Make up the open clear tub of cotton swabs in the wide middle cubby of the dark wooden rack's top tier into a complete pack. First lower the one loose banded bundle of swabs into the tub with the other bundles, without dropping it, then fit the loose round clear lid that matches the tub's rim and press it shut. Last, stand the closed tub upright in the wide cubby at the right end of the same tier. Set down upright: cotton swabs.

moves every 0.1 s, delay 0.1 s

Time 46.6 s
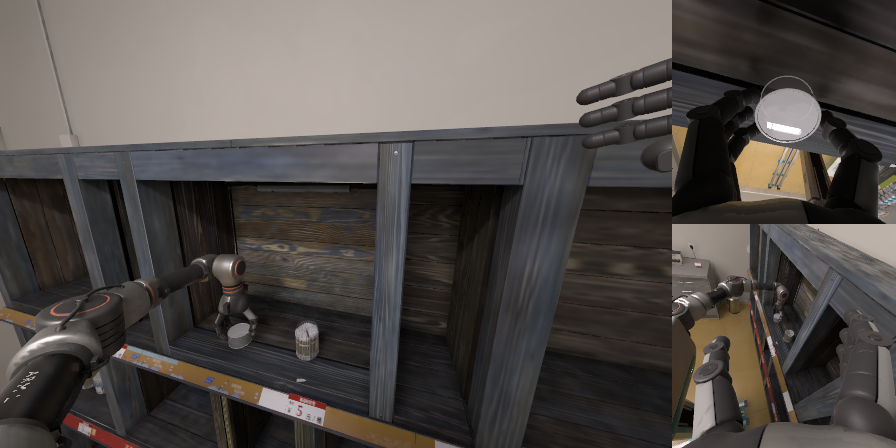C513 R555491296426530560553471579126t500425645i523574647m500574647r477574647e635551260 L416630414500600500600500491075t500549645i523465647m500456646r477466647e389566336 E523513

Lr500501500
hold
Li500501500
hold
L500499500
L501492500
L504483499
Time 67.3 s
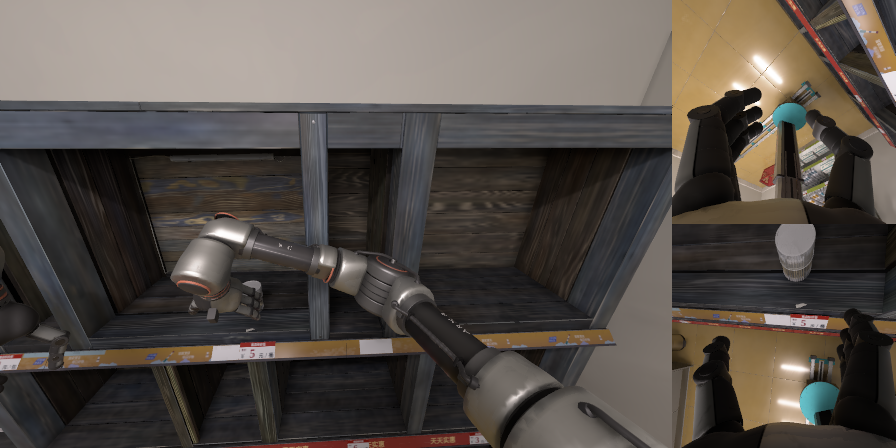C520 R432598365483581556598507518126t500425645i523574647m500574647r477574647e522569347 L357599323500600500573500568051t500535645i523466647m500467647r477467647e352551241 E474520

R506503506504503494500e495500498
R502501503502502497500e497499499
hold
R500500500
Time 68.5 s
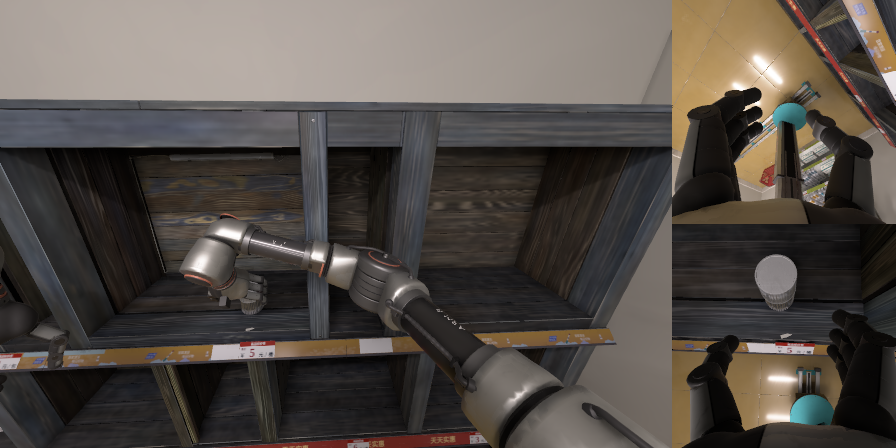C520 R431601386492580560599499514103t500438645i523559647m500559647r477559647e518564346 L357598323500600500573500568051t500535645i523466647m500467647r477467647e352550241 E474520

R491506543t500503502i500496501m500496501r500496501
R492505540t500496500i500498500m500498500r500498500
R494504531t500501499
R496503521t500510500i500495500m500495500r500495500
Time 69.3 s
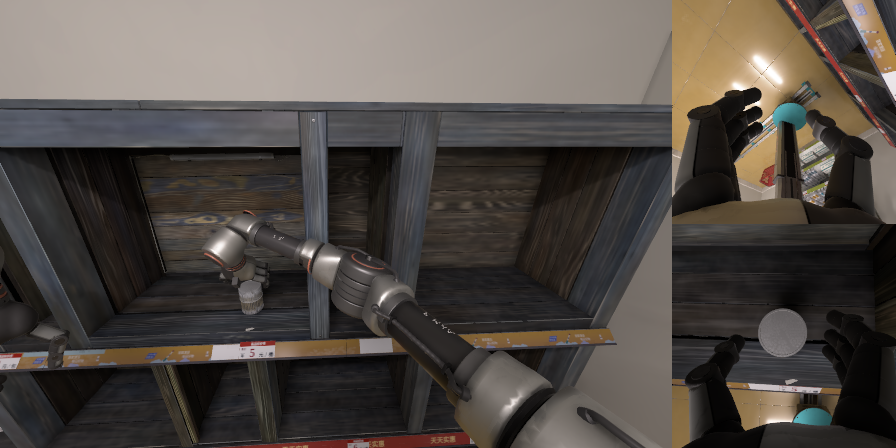C520 R427604406491579561599500515094t500444646i523555647m500555647r477555647e511564343 L357598323500600500573500568051t500535645i523466647m500467647r477467647e352550241 E474520

hold
R500500500
Rt500499500
hold
R500501501t500502500i500498500m500498500r500498500
R500510503t500504500i500499500m500499500r500499500
R499519505t500507500i500497500m500497500r500497500
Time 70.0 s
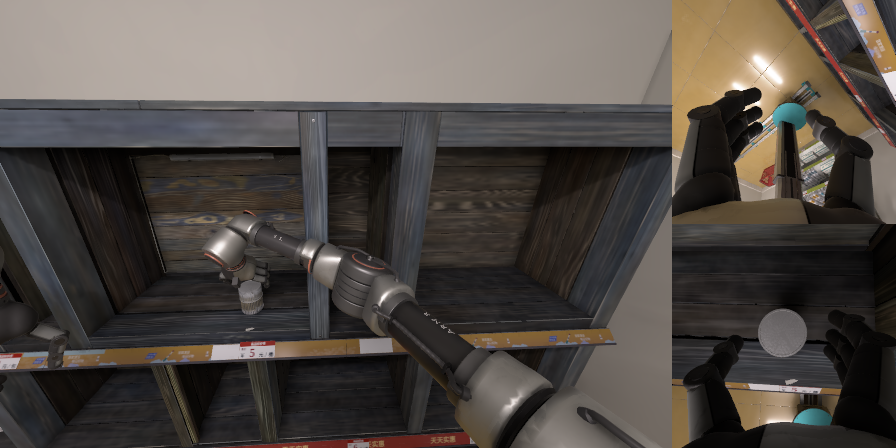C520 R427605407491579561599500515096t500442645i523556647m500556647r477556647e511565342 L357598323500600500573500568051t500535645i523466647m500467647r477467647e352550241 E474520

R499521505t500503500i500496500m500496500r500496500
R498520505i500498500m500498500r500498500
R499518504t500498500i500498500m500498500r500498500
R500515504t500499500
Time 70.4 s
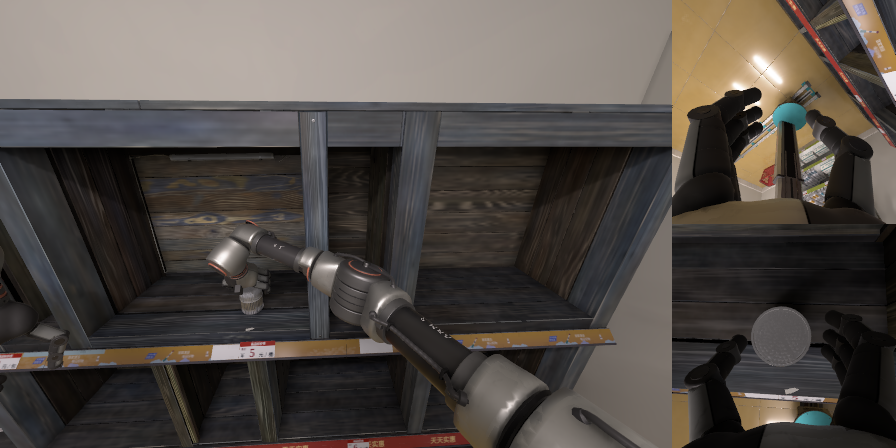C520 R426614409491579561599500515090t500446645i523553647m500553647r477553647e509568341 L357598323500600500573500568051t500535645i523466647m500467647r477467647e352550241 E474520

R500509502t500504500i500497500m500497500r500497500
Rt500501500i500499500m500499500r500499500
Rt500504500i500498500m500498500r500498500
Rt500501500i500497500m500497500r500497500
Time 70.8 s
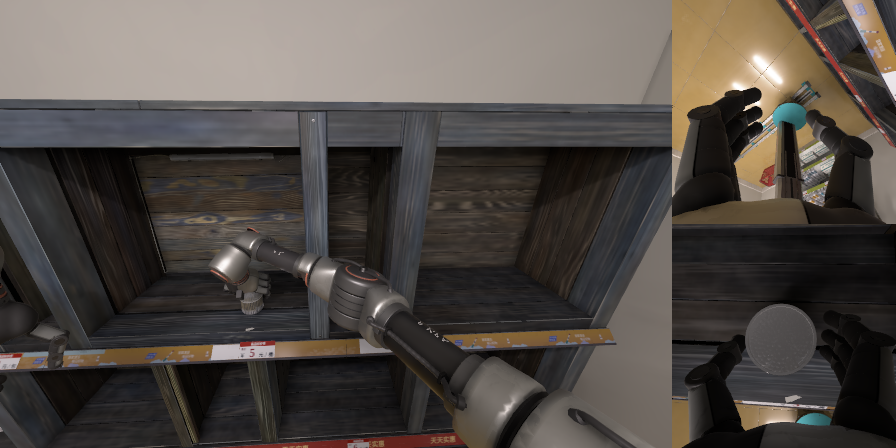C520 R426617410491579561599500515086t500448645i523551647m500551647r477551647e508569341 L357598323500600500573500568051t500535645i523466647m500467647r477467647e352550241 E474520

Rt500504500i500495500m500495500r500495500
Ri500495500m500495500r500495500
Rt500503500i500495500m500495500r500495500
Rt500503500i500495500m500495500r500495500
Rt500503500i500495500m500495500r500495500
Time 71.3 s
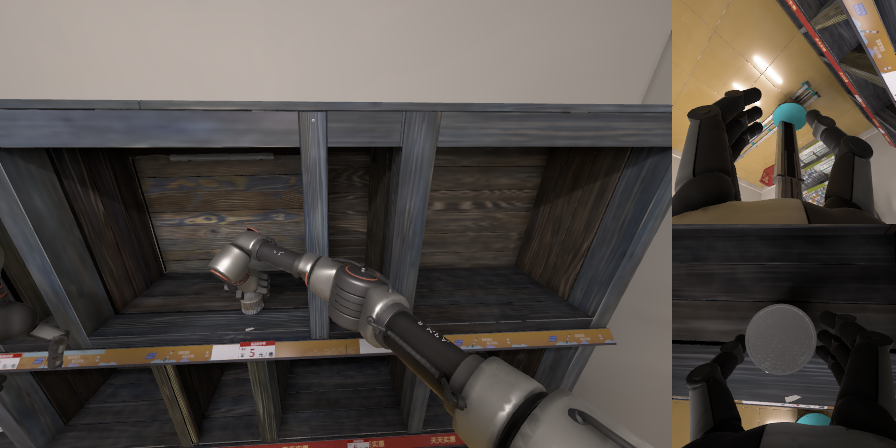C520 R426617410491579561599500515078t500450645i523546647m500546647r477546647e508569341 L357598323500600500573500568051t500535645i523466647m500467647r477467647e352550241 E474520

Rt500503500i500495500m500495500r500495500
Rt500504500i500495500m500495500r500495500
Rt500499500i500495500m500495500r500495500
Rt500499500i500495500m500501500r500495500
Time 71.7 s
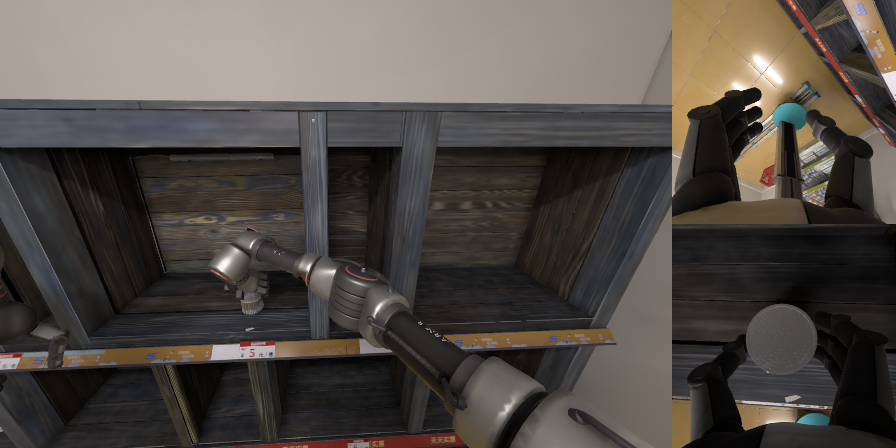C520 R426617410491579561599500515071t500452645i523540647m500542647r477540647e509569341 L357598323500600500573500568051t500535645i523466647m500467647r477467647e352550241 E474520

Ri500495500r500495500
Ri500495500m500501500r500495500
Rt500501500i500499500r500499500
Rt500506500m500498500
Rt500510500i500498500m500496500r500498500
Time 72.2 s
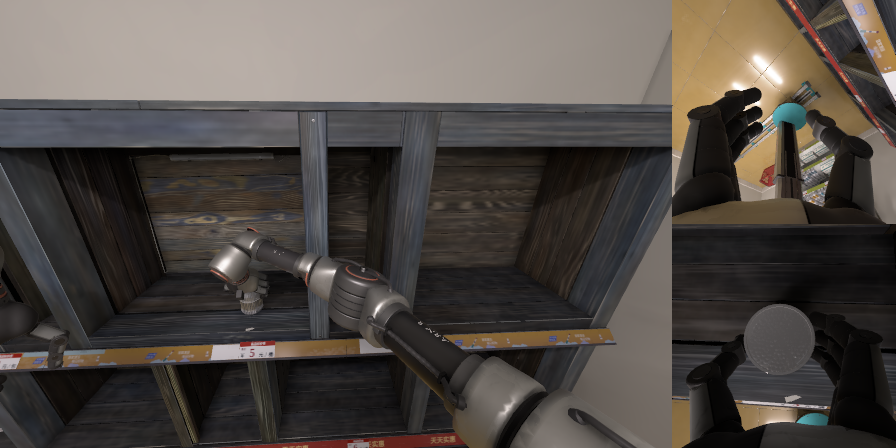C520 R426617410491579561599500515071t500452645i523537647m500541647r477537647e509569341 L357598323500600500573500568051t500535645i523466647m500467647r477467647e352550241 E474520

Rt500512500i500496500m500495500r500496500
Ri500495499r500495499
Ri500494499m500495499r500494499
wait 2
R500493500m500495500
R500487500
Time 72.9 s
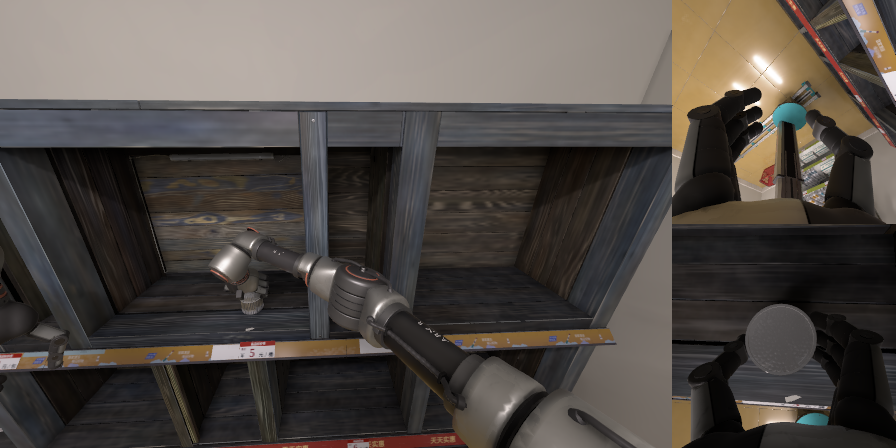C520 R426617409491579561599500515070t500453645i523536647m500540646r477537647e509569341 L357598323500600500573500568051t500535645i523466647m500467647r477467647e352550241 E474520

R500485500
R500487500
R500492500
hold
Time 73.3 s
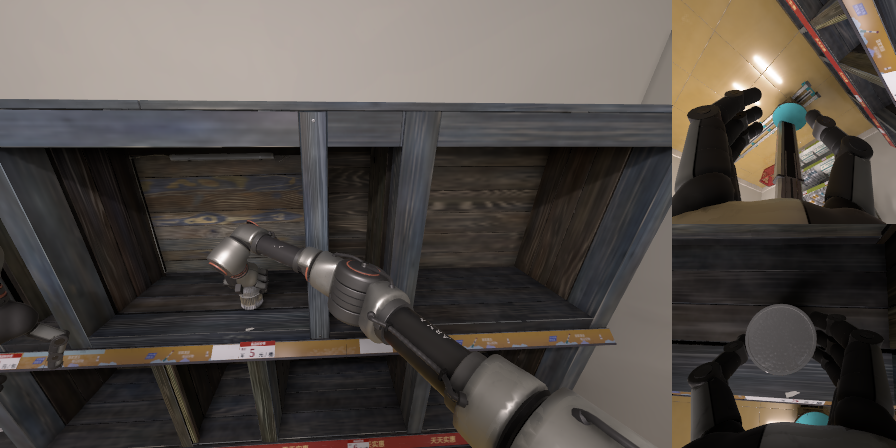C520 R426611410491579561599500515070t500453645i523536647m500540647r477537647e509566341 L357598323500600500573500568051t500535645i523466647m500467647r477467647e352550241 E474520

R500500500
hold
R501500498
R503499488
R505499475
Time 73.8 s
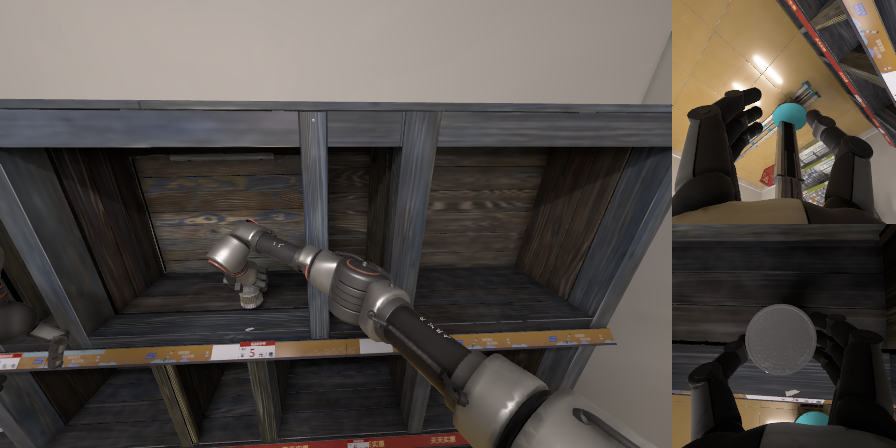C520 R427611409491579561599500515070t500453645i523536647m500540647r477537647e511567342 L357598323500600500573500568051t500535645i523466647m500467647r477467647e352550241 E474520

R507498462e521507510
R510497454e519507509
R510497450
R510497449
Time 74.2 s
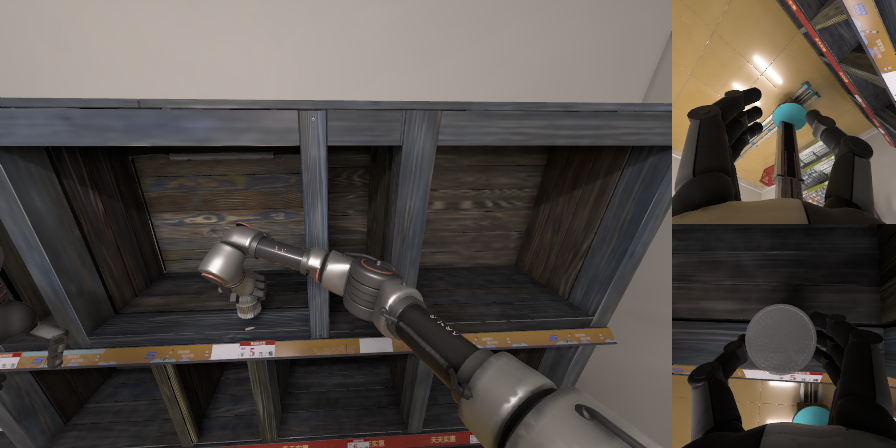C520 R430610391490578561599500515070t500453645i523536647m500540647r477537647e519569346 L357598323500600500573500568051t500535645i523466647m500467647r477467647e352550241 E474520

R512499448
R516498450
R524498456e516496506
R534498463e523492508
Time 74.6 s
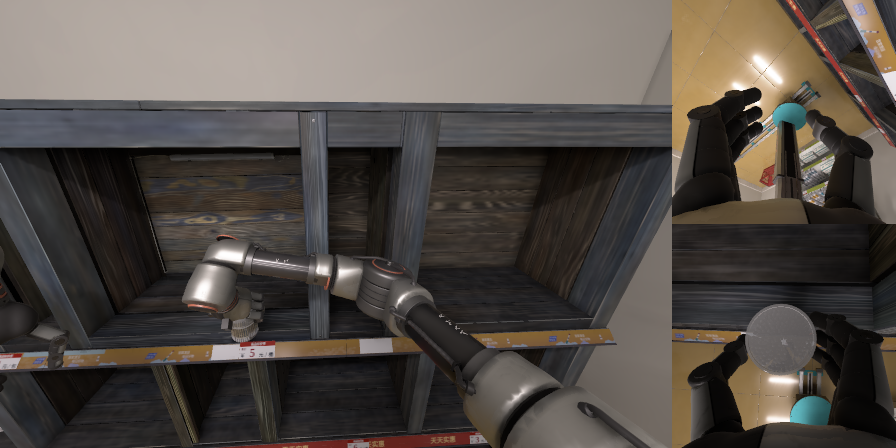C520 R437609369490578561599500515070t500453645i523536647m500540647r477537647e526569349 L357598323500600500573500568051t500535645i523466647m500467647r477467647e352550241 E474520

R543499474499501499500e531484510
R549500486499502499500e538482511
R552500495
R553500501
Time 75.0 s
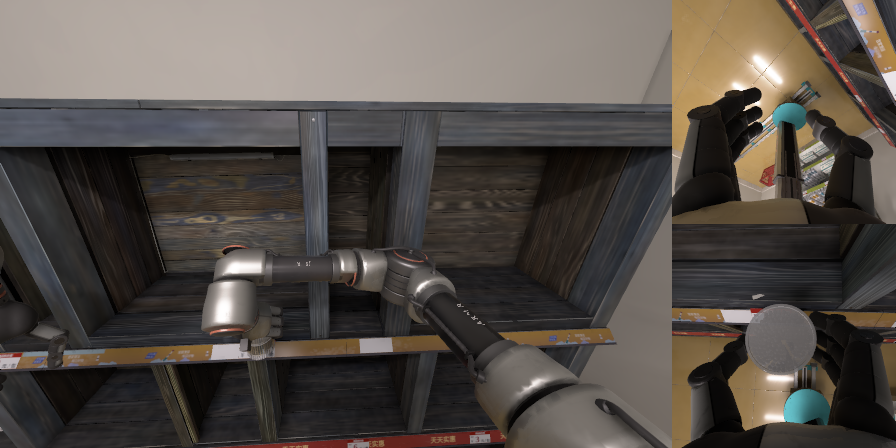C520 R456609360491578562599500514070t500453645i523536647m500540647r477537647e542563353 L357598323500600500573500568051t500535645i523466647m500467647r477467647e352550241 E474520

R553500503499502500500
R553500503
R553500503
R553500503500501499500
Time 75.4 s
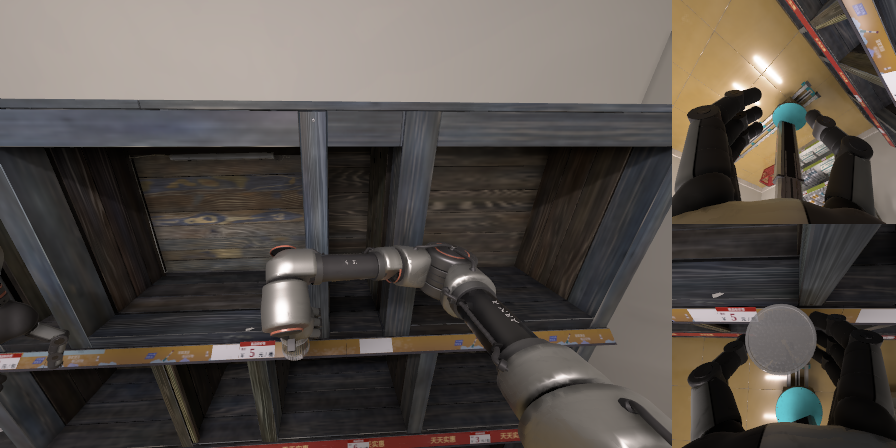C520 R479609361492579561599501513070t500453645i523536647m500540647r477537647e565563353 L357598323500600500573500568051t500535645i523466647m500467647r477467647e352550241 E474520

R553500503
R552500503500502499500
R552501502
R552501502
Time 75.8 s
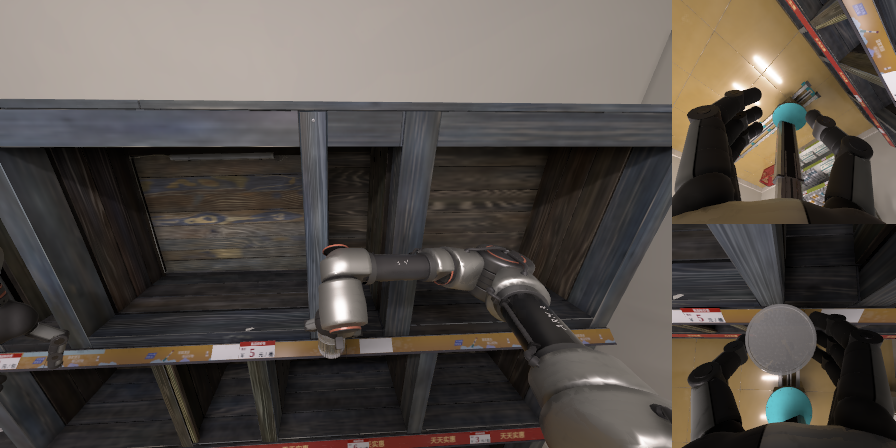C520 R502609362493578562599500511070t500453645i523536647m500540647r477537647e590563346 L357598323500600500573500568051t500535645i523466647m500467647r477467647e352550241 E474520

R552500503499501500500
R552500503
R552500503500502499500
R552500503
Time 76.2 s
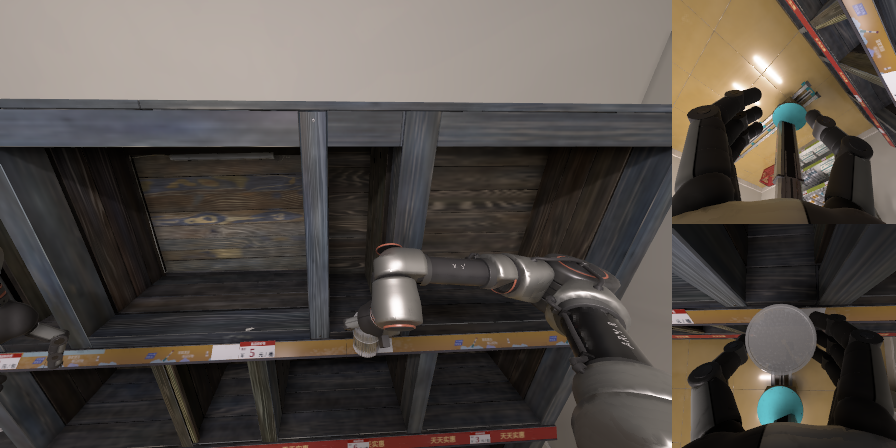C520 R525609363494579561600500510070t500453645i523536647m500540647r477537647e615563331 L357598323500600500573500568051t500535645i523466647m500467647r477467647e352550241 E474520

R552500503
R552500502500501500500
R552500502
R552500503500501500500
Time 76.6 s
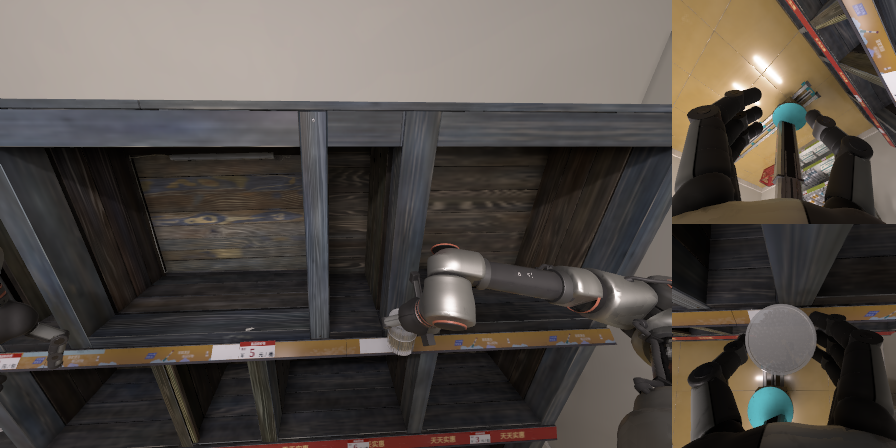C520 R548609364495579562600500508070t500453645i523536647m500540647r477537647e635562308 L357598323500600500573500568051t500535645i523466647m500467647r477467647e352550241 E474520

R552500503
R552500503500501500500
R552500503500502500500
R552500503e513498449
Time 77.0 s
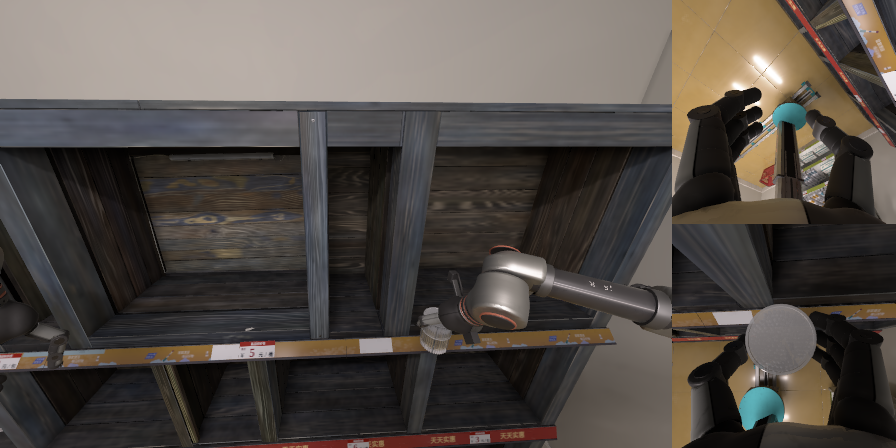C520 R571610365496579561600500507070t500453645i523536647m500540647r477537647e645559282 L357598323500600500573500568051t500535645i523466647m500467647r477467647e352550241 E474520

R552500506
R550501512500501500500
R544503522
R536503533
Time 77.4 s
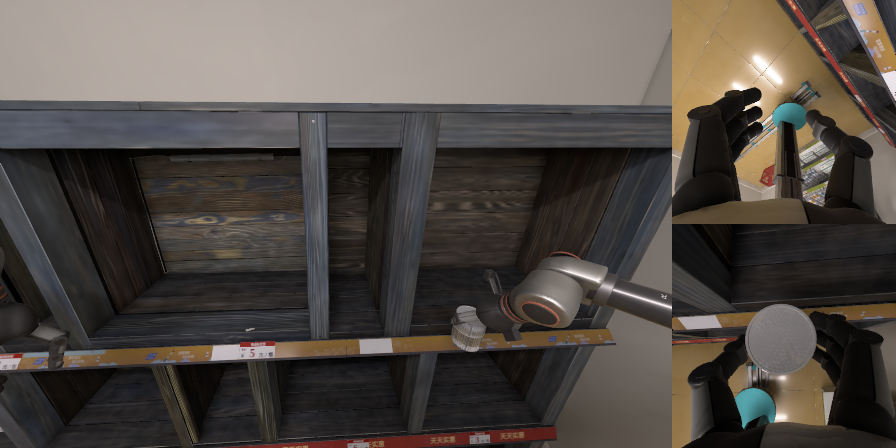C520 R594610369497579561600500505070t500453645i523536647m500540647r477537647e647558269 L357598324500600501573500568051t500535645i523466647m500467647r477467647e352550241 E474520

R524504544e497504524
R514504550501501500500e494509537
R507504552
R503504551
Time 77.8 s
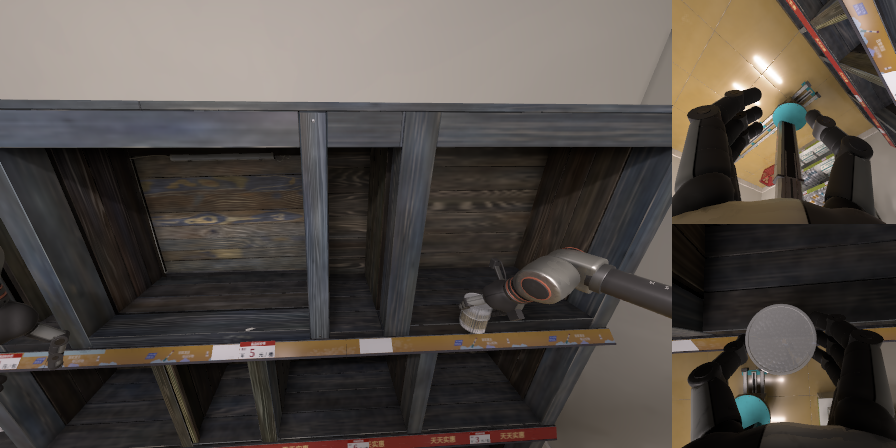C520 R604612389496579561600501505070t500453645i523536647m500540647r477537647e645560282 L357598323500600500573500568051t500535645i523466647m500467647r477467647e352550241 E474520

R501503548
R500503543
R500506531
R499508518
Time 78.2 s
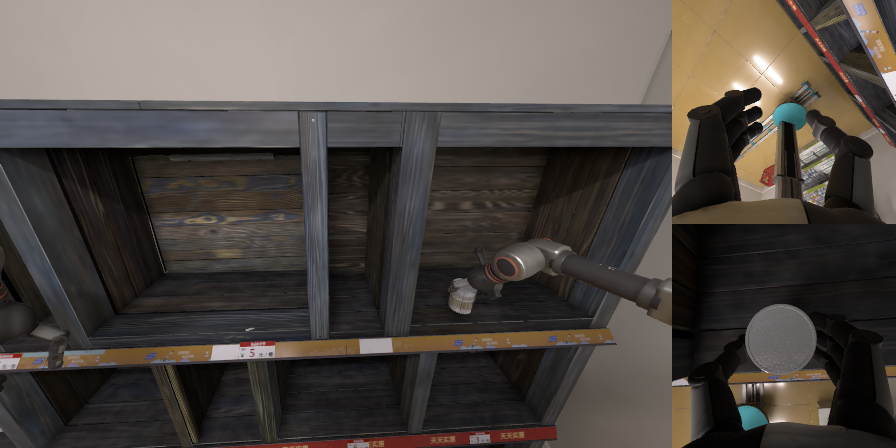C520 R605614408497579562600500505070t500453645i523536647m500540647r477537647e640561297 L357598323500600500573500568051t500535645i523466647m500467647r477467647e352550241 E474520

R499509508
R499508502
R499505499
hold
